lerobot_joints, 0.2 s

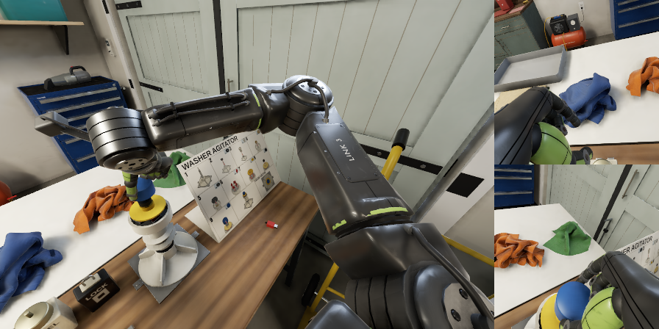R joints 113 27 -94 112 69 -93 128, 500 -53 1109, 23 29 -93, 79 -61 1, 30, tips 13 16 124, 14 77 125, 6 45 63, -10 43 56, -22 42 51. L joints 104 62 -93 121 61 -80 102, 503 248 1062, 20 -28 -94, -82 -57 -1, 18, tips 15 -23 124, 15 -70 126, 6 -43 74, -10 -41 66, -22 -39 60. Torso joints 415. Base. Head -37 35. Camera 93 -52 1401, 65 -49 -58, -60 -80 0
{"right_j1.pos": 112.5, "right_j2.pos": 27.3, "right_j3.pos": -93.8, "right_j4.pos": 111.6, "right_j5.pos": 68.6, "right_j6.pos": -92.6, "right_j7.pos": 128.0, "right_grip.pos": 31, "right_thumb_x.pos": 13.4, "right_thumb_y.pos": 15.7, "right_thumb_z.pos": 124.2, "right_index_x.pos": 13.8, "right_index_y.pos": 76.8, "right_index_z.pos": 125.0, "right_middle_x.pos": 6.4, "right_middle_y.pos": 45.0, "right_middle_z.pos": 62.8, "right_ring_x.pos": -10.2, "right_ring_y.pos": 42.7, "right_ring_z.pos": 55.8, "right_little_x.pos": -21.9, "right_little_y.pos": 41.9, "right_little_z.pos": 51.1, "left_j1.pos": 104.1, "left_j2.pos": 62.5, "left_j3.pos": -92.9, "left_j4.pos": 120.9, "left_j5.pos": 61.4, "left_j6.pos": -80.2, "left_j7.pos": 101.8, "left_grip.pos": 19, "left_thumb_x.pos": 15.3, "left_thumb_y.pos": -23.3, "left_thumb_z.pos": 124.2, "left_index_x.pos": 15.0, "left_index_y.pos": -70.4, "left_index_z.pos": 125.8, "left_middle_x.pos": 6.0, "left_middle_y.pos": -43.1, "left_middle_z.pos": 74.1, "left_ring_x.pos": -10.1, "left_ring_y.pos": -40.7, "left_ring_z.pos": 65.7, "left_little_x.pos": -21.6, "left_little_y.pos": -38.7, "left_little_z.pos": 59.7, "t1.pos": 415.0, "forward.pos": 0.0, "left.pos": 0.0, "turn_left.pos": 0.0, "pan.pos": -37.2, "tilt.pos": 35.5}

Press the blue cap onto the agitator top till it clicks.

{"right_j1.pos": 112.2, "right_j2.pos": 26.6, "right_j3.pos": -94.5, "right_j4.pos": 112.4, "right_j5.pos": 66.4, "right_j6.pos": -92.6, "right_j7.pos": 129.7, "right_grip.pos": 16, "right_thumb_x.pos": 16.6, "right_thumb_y.pos": 45.7, "right_thumb_z.pos": 117.2, "right_index_x.pos": 18.1, "right_index_y.pos": 48.3, "right_index_z.pos": 117.3, "right_middle_x.pos": 6.5, "right_middle_y.pos": 45.0, "right_middle_z.pos": 62.7, "right_ring_x.pos": -10.5, "right_ring_y.pos": 42.1, "right_ring_z.pos": 56.2, "right_little_x.pos": -21.2, "right_little_y.pos": 41.0, "right_little_z.pos": 52.0, "left_j1.pos": 104.1, "left_j2.pos": 62.5, "left_j3.pos": -92.9, "left_j4.pos": 120.9, "left_j5.pos": 61.4, "left_j6.pos": -80.2, "left_j7.pos": 101.8, "left_grip.pos": 19, "left_thumb_x.pos": 15.3, "left_thumb_y.pos": -23.4, "left_thumb_z.pos": 124.2, "left_index_x.pos": 14.7, "left_index_y.pos": -70.1, "left_index_z.pos": 125.7, "left_middle_x.pos": 5.8, "left_middle_y.pos": -43.5, "left_middle_z.pos": 73.8, "left_ring_x.pos": -10.1, "left_ring_y.pos": -40.8, "left_ring_z.pos": 65.8, "left_little_x.pos": -21.4, "left_little_y.pos": -38.6, "left_little_z.pos": 59.6, "t1.pos": 415.0, "forward.pos": -0.1, "left.pos": 0.0, "turn_left.pos": 0.0, "pan.pos": -37.2, "tilt.pos": 35.4}
